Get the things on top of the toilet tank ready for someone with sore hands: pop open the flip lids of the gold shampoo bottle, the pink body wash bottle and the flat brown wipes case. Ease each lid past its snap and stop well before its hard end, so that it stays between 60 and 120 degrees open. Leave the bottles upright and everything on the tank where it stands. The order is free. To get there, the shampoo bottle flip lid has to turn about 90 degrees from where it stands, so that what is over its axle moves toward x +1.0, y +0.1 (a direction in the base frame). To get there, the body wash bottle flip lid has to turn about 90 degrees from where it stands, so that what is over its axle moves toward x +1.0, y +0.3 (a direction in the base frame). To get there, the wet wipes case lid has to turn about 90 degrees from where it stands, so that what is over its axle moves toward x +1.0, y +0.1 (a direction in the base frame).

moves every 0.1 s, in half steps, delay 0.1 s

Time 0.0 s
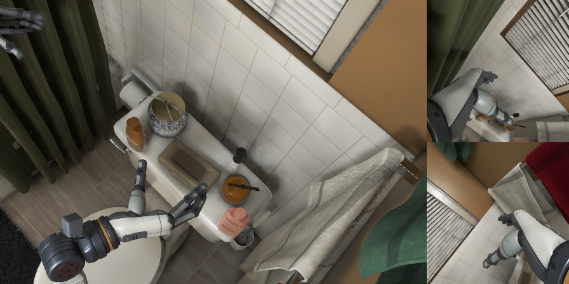C565 R505669307536514592593497464096t515488623i521606624m504606625r487607622l472604602e464726243 L426681389595524483487482402096t515512623i521394624m504394625r487393622l472396602e344726375

hold
Lm500502500
Li498500500m500519499r500511501l500502501
Li496500500m500544485r500542494l502524507
Li495500500m502554462r502563467l506554496
Lm502539457r503549448l507560467
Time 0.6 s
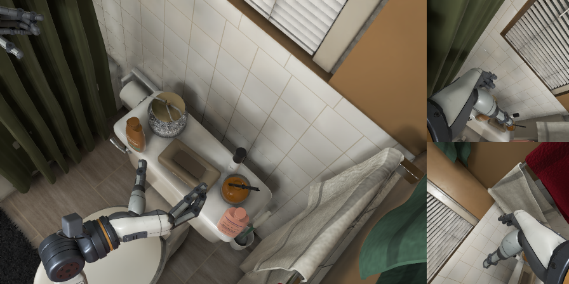C565 R505669307536514592593497464096t515488623i521606624m504606625r487607622l472604602e464726243 L426681389595524483487482402080t515512623i517394624m504441607r488440612l475426609e344726375

Li498500500m502516471l505536455
Ll501509467
Lm500501494l500499485
Rt500501500i500499500m500499500r500499500l500499500 Lt500499500i500501500m500500495r500499495
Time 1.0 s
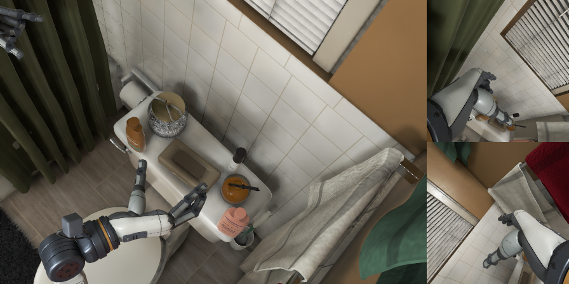C565 R505669307536514592593497464096t515488623i521606624m504606625r487607622l472604602e464726243 L426681389595524483487482402072t515512623i515395624m506457578r490461570l479462562e344726375

R506510497t500505501i500495501m500495500r500495500l500497502 L513498490508502503500t500488501i500511501l500499497
R517528495500502500500 L532494475521504507500t500485501i500513501
R530546491499504501500t500505501i500496501m500499500r500497500l500498501 L546492464530506510500t500487498i500515494
R537556486499504501500t500501500i500499500m500498500r500499500 L549492461532506513500t500489492i500514486
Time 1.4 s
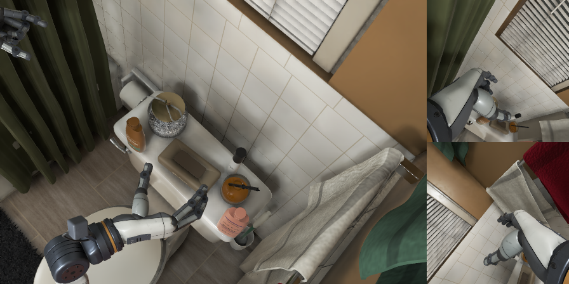C565 R509675306537514592593498463093t515493624i521600625m504602625r488602622l472601604e459731242 L432680385594531484485495401049t515497624i515410624m506457574r490460566l478461559e349723377

R538560485500504500500 L550492463532506513500t501488484i501512484
R538562488500506500500t500499500i500501500l500499501 L550492463534506512500t501490486i501510490
R540564486499506501500l500500501 L549492461534506512500t500489491i501510496
R540564486497504500500e462520487 L549492461532506513500t501489496i501510499
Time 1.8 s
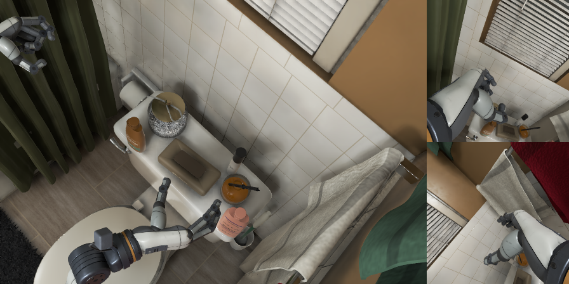C565 R518689303540515590592498460093t515493624i521601625m504600625r488601622l472601604e449738240 L443679376589544490480518404026t516483608i516427608m506457574r490460566l478461559e359717379

R538562488497504500500e468516487 L549492461531506512500t501490499i501512500
R538564488499506501500e470516492 L550490460532506510500t501491499i501505500
R540562486500506500500 L549492461532506513500i501505500
R540562486500506500500 L549492461532506513500t500495500
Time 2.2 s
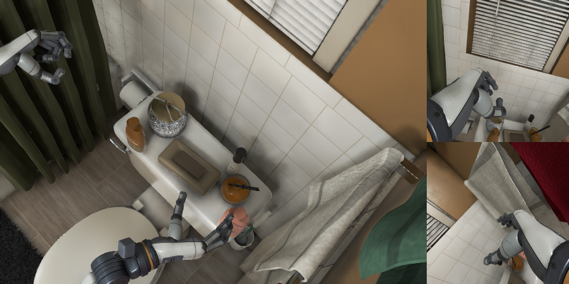C565 R527702300543516589590497457093t515493624i521601625m504600625r488601622l472599605e442741238 L454678368584555499473539412009t517471606i518436608m506457574r490460566l478461559e370710379

R538562488499504501500 L550492460531508512500t499503499i500505498
R537562489499504501500 L549494461531508512500t500496497i501510495m500500498r500500498l501500498
R536560488499504501500 L549494461534506512500t500500499i500502499m500499500r500499500l501500500
R536556488499504501500 L550494460534506512500t501493498i501504498m500500499r500500498l500500499e543464484
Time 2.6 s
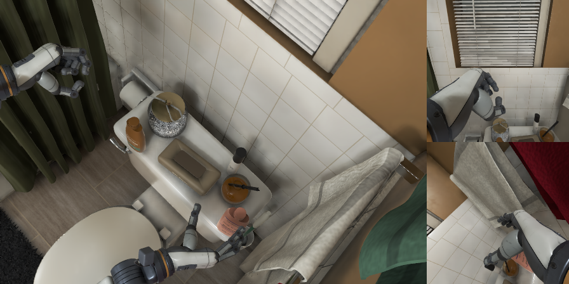C565 R535716298546517587589497454093t515493624i521601625m504600625r488601622l472599605e440743238 L465676360578562510464557426003t517468605i519444605m506457573r490460565l479461558e380703377

R530546491500504500500 L549494458531506512500t500500502i499495503m500500502r500500501l500500501e538460485
R523540492500504500500 L549492458531506512500
R518530493 L550494460531506512500
R516524493499502501500 L550494460534508512500
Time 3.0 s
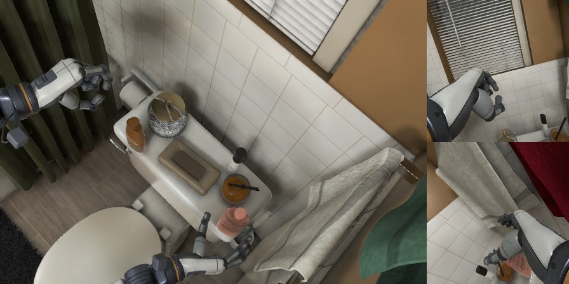C565 R541725296548517586588498452093t515493624i521601625m504600625r488601622l472599605e439743239 L475675352573565522455569443005t517468606i518439608m506457575r490460566l479461559e389694372

R510514496 L549494458534508512500i500499500
R503506500 L547494460531506512500
L543496464527506510500e527460474
Re501502499 L536498471522506509500e517452483
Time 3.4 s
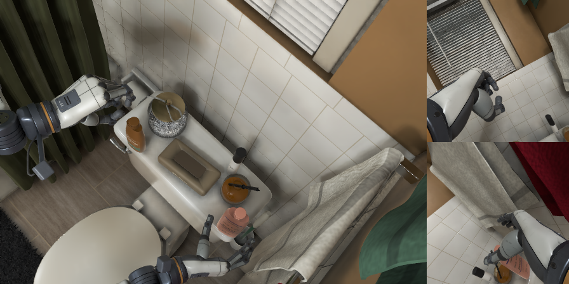C565 R542726295548517586587498451093t515493624i521601625m504600625r488601622l472599605e440743239 L486674344568565534446576462005t517468606i518438608m506457575r490460566l479461559e397687366

L521498482515504504500e510462487
Re501504499 L507498493
hold
R500500500
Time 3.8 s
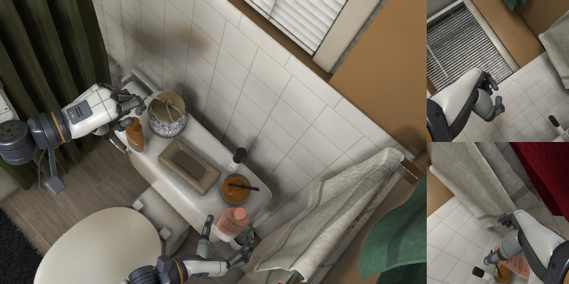C565 R542726295548517586587497451093t515493624i521601625m504600625r488601622l472599605e440743239 L488673341567564538444577469005t517468606i518438608m506457575r490460566l479461559e398681365

hold
hold
R500500500 L500500500
R500506500e500508500 L500508500e501512499
R500520500e500520500 L500520500e501524499
